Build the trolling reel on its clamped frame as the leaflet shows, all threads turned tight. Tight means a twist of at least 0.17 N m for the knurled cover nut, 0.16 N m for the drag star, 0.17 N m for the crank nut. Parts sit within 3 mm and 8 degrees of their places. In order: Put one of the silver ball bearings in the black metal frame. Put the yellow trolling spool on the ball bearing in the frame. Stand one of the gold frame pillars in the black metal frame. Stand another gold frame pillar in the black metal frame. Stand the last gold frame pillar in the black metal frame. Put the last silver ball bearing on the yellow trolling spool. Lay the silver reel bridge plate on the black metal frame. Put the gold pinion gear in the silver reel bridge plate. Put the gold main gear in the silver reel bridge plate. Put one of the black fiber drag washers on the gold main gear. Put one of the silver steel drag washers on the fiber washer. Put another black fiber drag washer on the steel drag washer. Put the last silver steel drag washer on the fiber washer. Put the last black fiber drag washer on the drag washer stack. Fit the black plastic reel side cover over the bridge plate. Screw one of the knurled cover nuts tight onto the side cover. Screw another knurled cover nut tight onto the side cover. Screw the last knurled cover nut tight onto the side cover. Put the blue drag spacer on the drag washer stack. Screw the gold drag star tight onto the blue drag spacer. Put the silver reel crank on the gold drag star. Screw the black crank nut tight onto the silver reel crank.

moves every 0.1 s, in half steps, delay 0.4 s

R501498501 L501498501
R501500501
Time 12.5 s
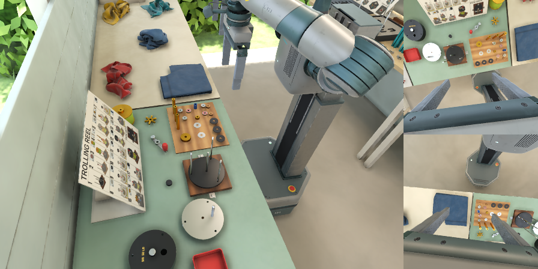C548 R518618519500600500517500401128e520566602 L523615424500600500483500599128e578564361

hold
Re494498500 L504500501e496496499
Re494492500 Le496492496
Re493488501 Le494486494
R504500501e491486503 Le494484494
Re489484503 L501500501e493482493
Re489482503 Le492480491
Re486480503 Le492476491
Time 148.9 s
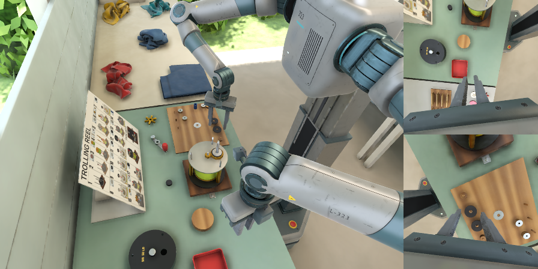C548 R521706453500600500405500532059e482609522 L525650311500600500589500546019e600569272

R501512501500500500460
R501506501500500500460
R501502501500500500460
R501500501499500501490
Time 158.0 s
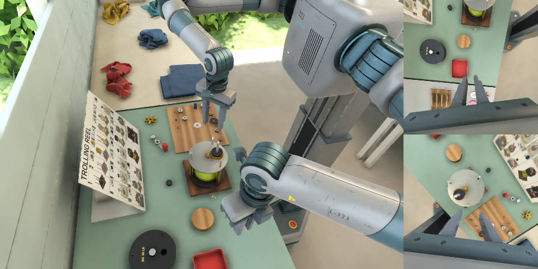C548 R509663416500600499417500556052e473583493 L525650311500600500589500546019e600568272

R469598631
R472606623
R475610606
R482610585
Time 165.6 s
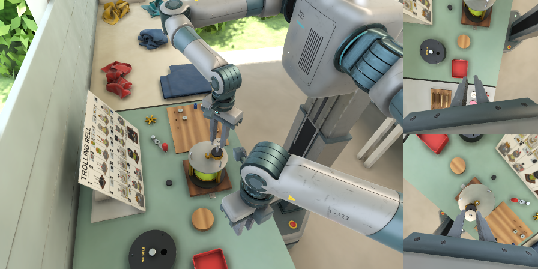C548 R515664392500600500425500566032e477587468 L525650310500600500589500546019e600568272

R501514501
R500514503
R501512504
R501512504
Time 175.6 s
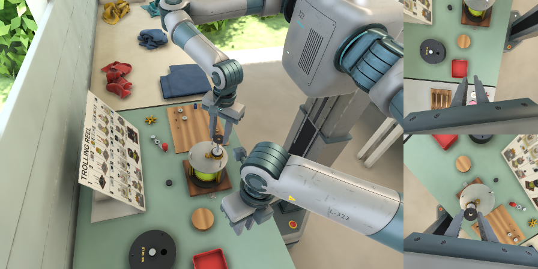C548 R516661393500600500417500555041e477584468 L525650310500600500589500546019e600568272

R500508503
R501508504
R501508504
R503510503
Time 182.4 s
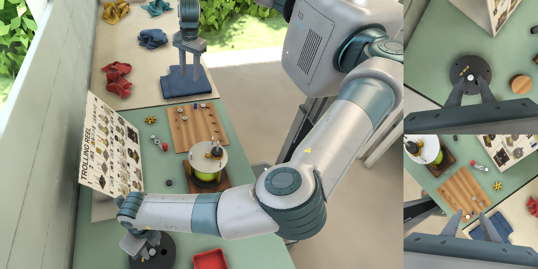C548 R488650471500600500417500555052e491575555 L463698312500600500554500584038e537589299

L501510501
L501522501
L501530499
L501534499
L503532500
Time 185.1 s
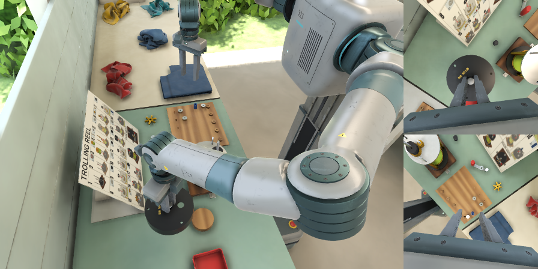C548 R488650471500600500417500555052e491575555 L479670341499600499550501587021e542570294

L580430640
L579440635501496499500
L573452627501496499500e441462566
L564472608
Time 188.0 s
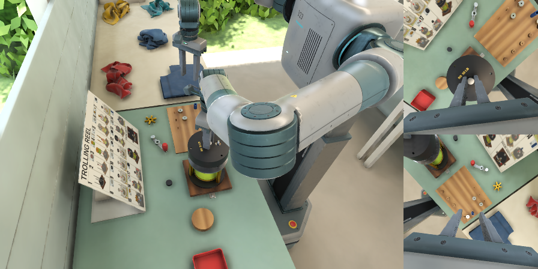C548 R488650471500600500417500555052e491575555 L507667391500600500543500590021e522568314

hold
hold
hold
hold
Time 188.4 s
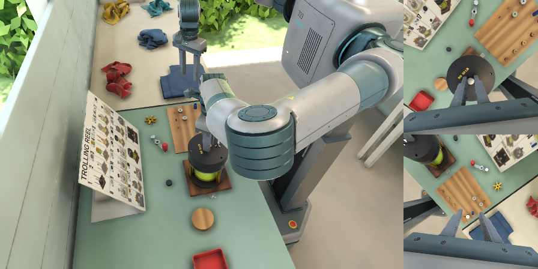C548 R488650471500600500417500555052e491575555 L507669391500600500543500590021e522569314

L503502497500502500500
L503506497
L503508497
L503508500
L503508500
L503506500
L503506500
L503506500
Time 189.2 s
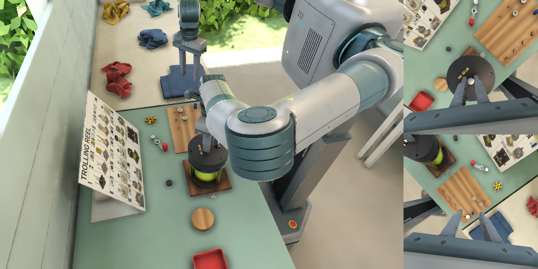C548 R488650471500600500417500555052e491575555 L507670391500600500544500590021e522570314

L503506500
L501506499
L501506499
L503506500
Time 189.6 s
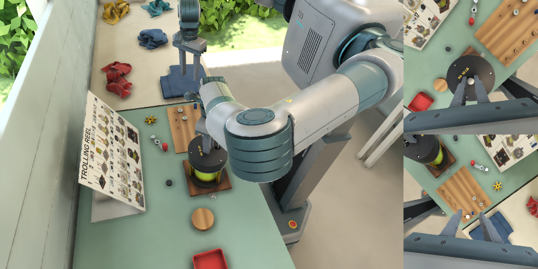C548 R488650471500600500417500555052e491575555 L507672391500600500544500590021e522571314

L503506500
L503504500
hold
hold
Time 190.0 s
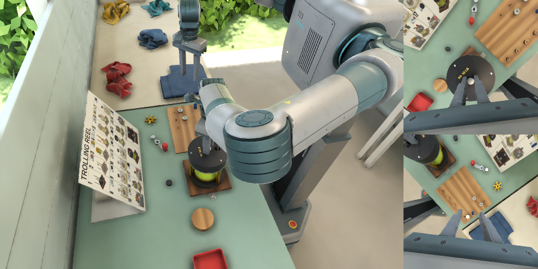C548 R488650471500600500417500555052e491575555 L507673391500600500544500590021e522572314

L503502500500502500510
hold
hold
hold
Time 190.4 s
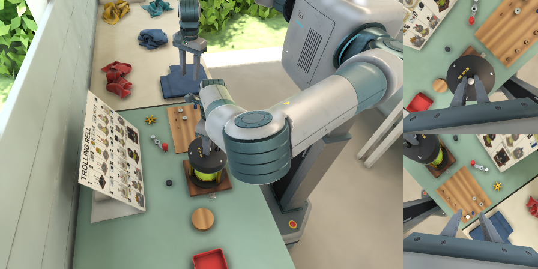C548 R488650471500600500417500555052e491575555 L507674391500600500544500590021e521573314

R501506499500496500490 L503492500
R500518500500486500500 L504480499
R497540500500470500500 L503458497
R493564498500450500500 L503434497
R489590497500426500500 L503410492e516434487
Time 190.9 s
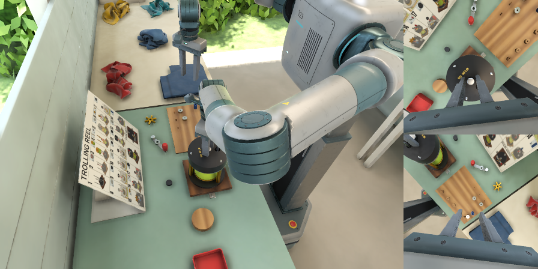C548 R488650471500600500417500555052e491575555 L507674391500600500544500590031e521573314

R484610498500404503500 L506386480e529418478
R482626498499386501500e493552482 L510376459e549412461
R482634498499374501500e492552477 L519378431
R484636498500370500500e490554473 L527398401
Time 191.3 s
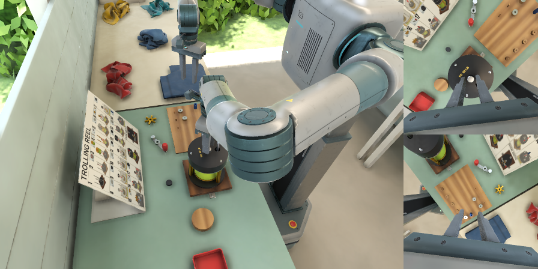C548 R487657471500600500408500539042e491580554 L507667391500600500544500590031e523567313

R487634498500374503500e490552470 L533428373
R492622497500388503500 L537460358
R496606499499408501500 L537488349
R499582499500434500500 L539510348
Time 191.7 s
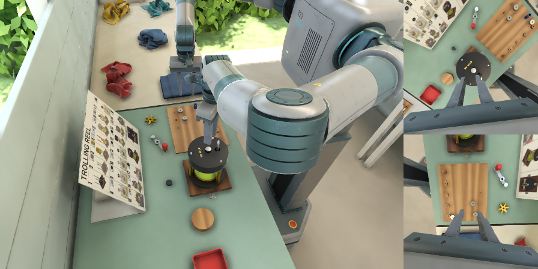C548 R484678471501600500403501477042e490588551 L508648384500600500544500590031e534553304

R500556500499460501500 L539524348
R501534501499478501500 L537530349e644540430
R501516501 L537534349
L537534355
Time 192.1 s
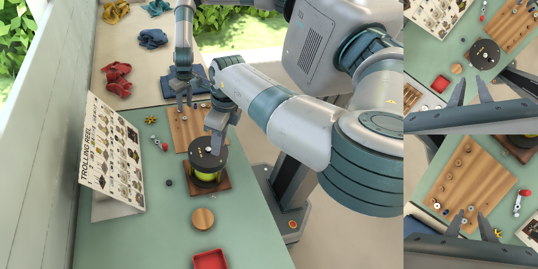C548 R482698470500600500434500425042e489596547 L514641361500600501544500590031e557554286

L534530363
L531524377
L525514397
L521506421
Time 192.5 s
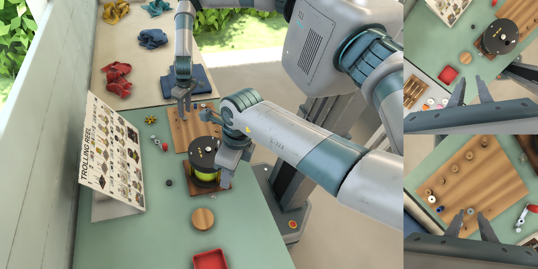C548 R482704470500600500445500417042e489598546 L519646336500600501544499590031e581562275

L515498446
L509496469
L506496486
hold
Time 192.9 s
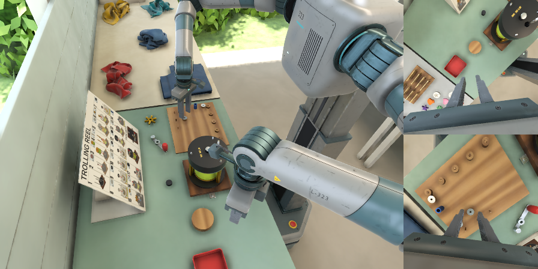C548 R482704470500600500445500417042e489598546 L524650316500600501544499590031e597567272

hold
hold
hold
hold
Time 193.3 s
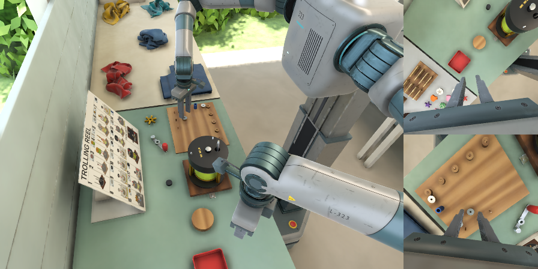C548 R482704470500600500445500417042e489598546 L525650310500600500545500590031e600568272

hold
L501498504
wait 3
R501504501
R501512501
R501526501
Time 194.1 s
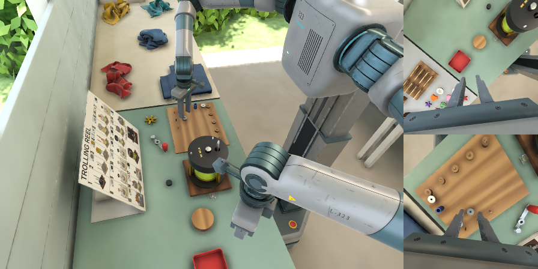C548 R482704470500600500445500417042e489598546 L525650310500600500544500590031e600568272

R500534503
R500538503
R501534504
R503524503
R501514501500500500460
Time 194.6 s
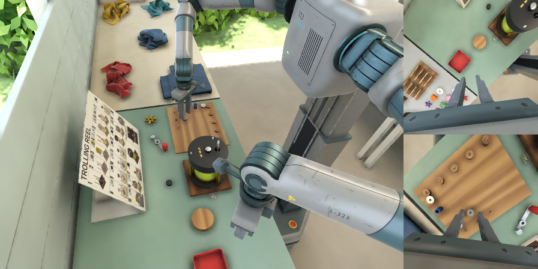C548 R482708470500600500445500417042e489600545 L525650310500600500544500590031e600568272

R501506501501500501460
R501502501500500500469
hold
R501502501500500500500
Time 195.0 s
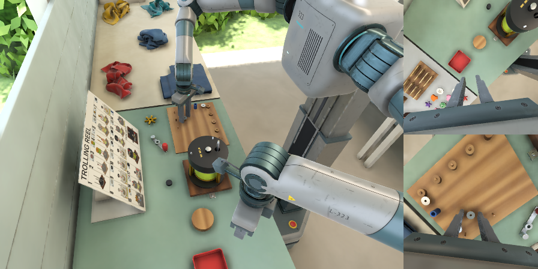C548 R482712470500600500445500417031e489603544 L525650311500600500544500590031e600568272

L500498503
hold
hold
R501486501500498500500e496488499
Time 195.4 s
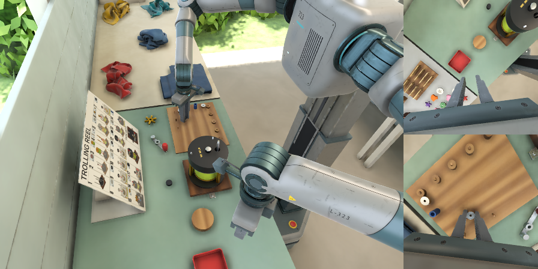C548 R482713470500600500445500417022e489603544 L525650311500600500544500590031e600568272

R501470499500494500500e493476498
R503444486500480500500
R507424468500464500500
R511408436500442500500
R514400408500424500500
R516398381500408500500
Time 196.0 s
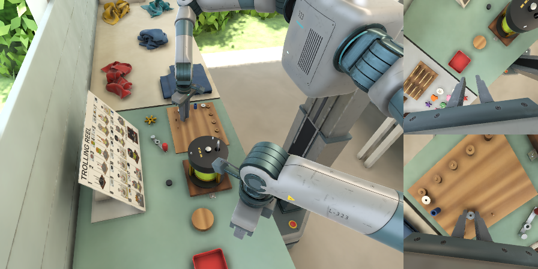C548 R482707469500600500450500414022e488600544 L525650311500600500544500590031e600568272

R519400367501398499500e445434372
R520406357501392499500e449432357
R522412353500388500500e458430348
R522418348500384500500e469438345 Le497496500
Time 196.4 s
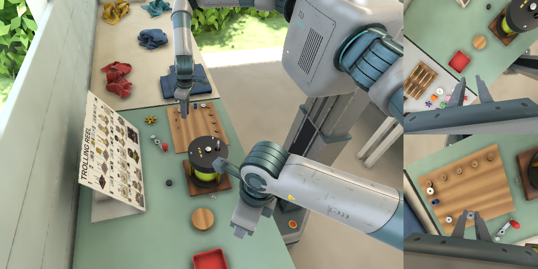C548 R483694457499600500483500401022e482591534 L525650311500600500544500590031e600568272

R522424345500384500500e479444344
R522430342500386500500
R522436342500390500500
R522446348497398500500
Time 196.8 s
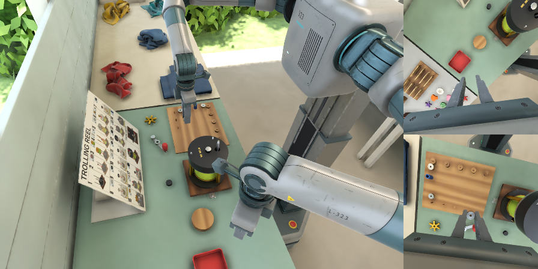C548 R486679433500600500544501410022e474580511 L525650310500600500544500590031e600568272

R520458357497410500500
R517478380497426500500
R514496403499444501500
R509512438499462501500
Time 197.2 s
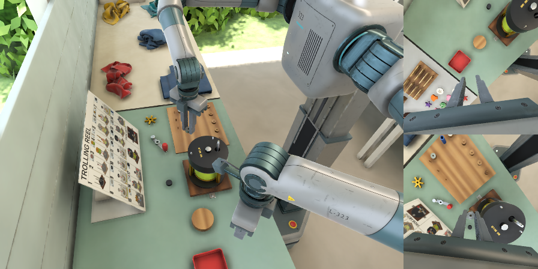C548 R489669407500600501589500454022e474573485 L525650310500600500544500590031e600568272

R507518468499476501500
R504516490
hold
hold
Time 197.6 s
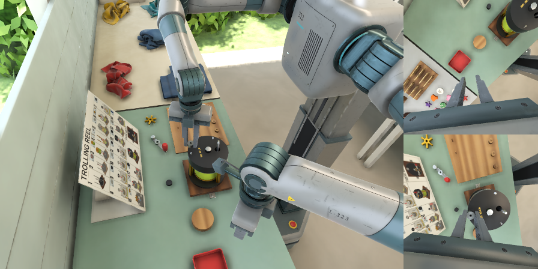C548 R492667389500600500599500488022e476574469 L525650310500600500544500590031e599568272

hold
R501498501
hold
hold
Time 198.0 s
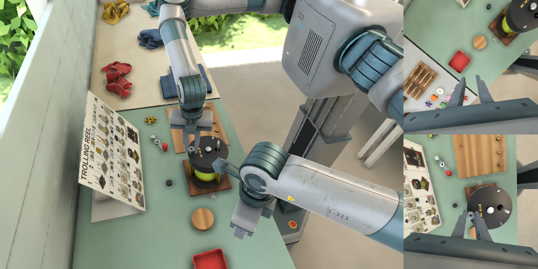C548 R492669387500600500600500493022e477576467 L525650311500600500544500590031e599568272

hold
R500498506
hold
hold
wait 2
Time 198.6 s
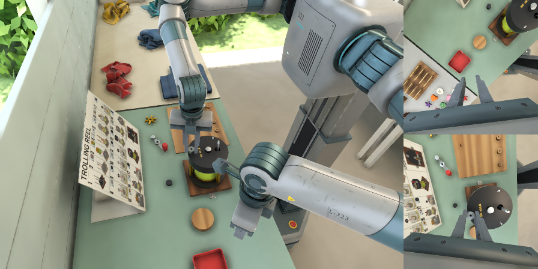C548 R492669387500600500600500493022e477576467 L525650310500600500544500590031e599568272

hold
R501502501
R501506501
R501508501
R501508501
R503506503
R503506503
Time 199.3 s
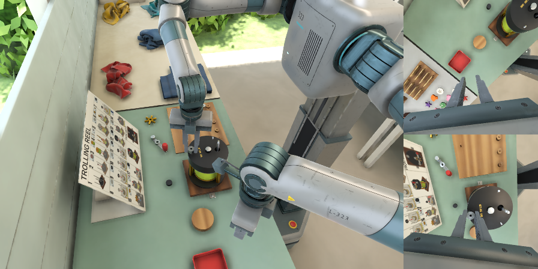C548 R492670387500600500600500493022e477576467 L525650310500600500544500590031e599568272

R501506504
R501508504
R501508504
R501510501
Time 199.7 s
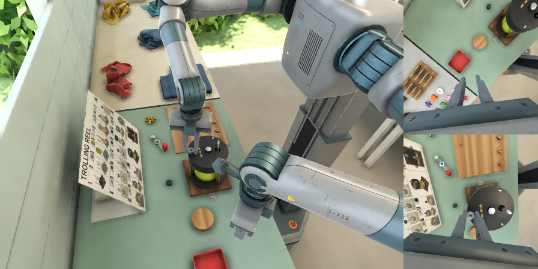C548 R491671387500600500600500493022e477577467 L525650310500600500544500590031e599568272

R501498501
hold
hold
hold
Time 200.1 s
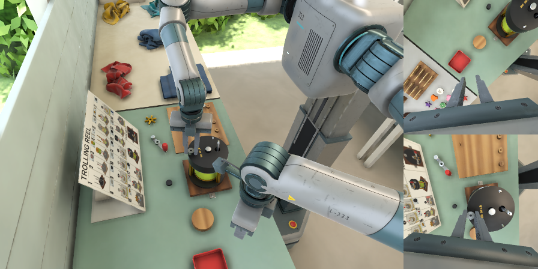C548 R492672387500600500600500493022e477578467 L525650311500600500544500590031e599568272

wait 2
R501498501500546500500
R501498501500594500500
R501498501500632500500
R501498501500646500500
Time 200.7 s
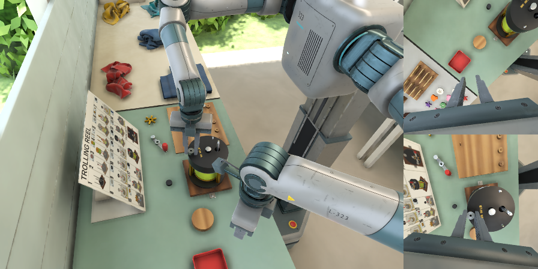C548 R492672387500600500600500493022e477578467 L525650310500600500544500590031e599568272

R501498501499650501500
R501498501499650501500e500506503
R501500501499650501500
R501500501499650501500
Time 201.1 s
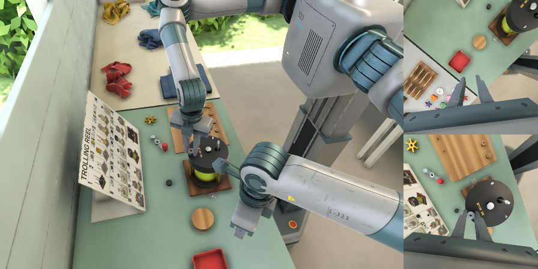C548 R492672387500600501584501446022e477579467 L525650310500600500544500590031e599568272

R500500503499652501500e500504500
R500500503499652501500
R500500503499652501500
R500500503499652501500
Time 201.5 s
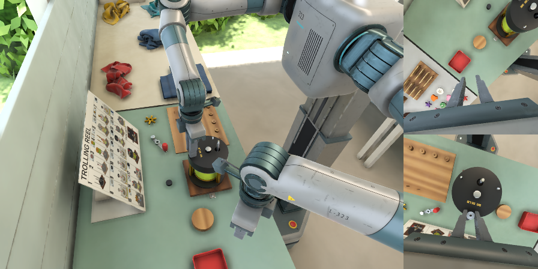C548 R492672387500600500515500401022e477580467 L525650310500600500544500590031e599567272

R500500503499652501500
R500500503499652501500
R500500503499652501500
R500500503499652501500e500510503
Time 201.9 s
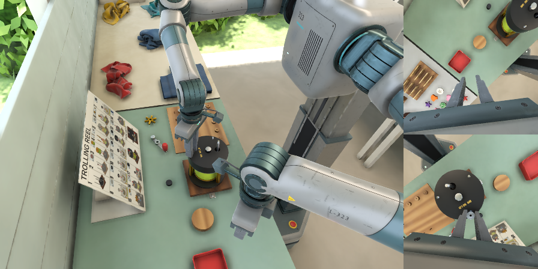C548 R492672387500600500436500423022e477581467 L525650310500600500544500590031e599568272

R500500503499652501500
R500500503499650501500
R500500503499650501500
R500500503499650501500
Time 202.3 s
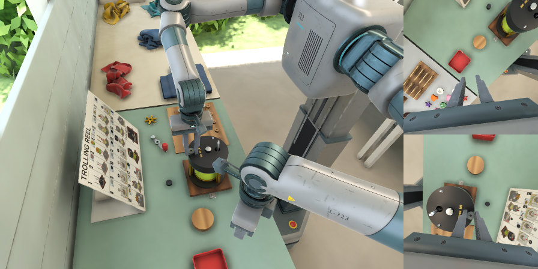C548 R492672387500600501400500498022e477583468 L525650310500600500544500590031e599568272

R500500503499652501500e501510499
R501500501500652500500
R501500501500652500500
R501500501500652500500
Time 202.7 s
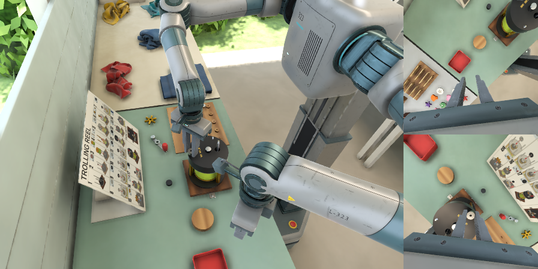C548 R491672387500600500433500574022e477584469 L525650310500600500544500590031e599568272

R501500501500646500500
R501500501500574500500
R501500501500482500511
R501500501500406500500
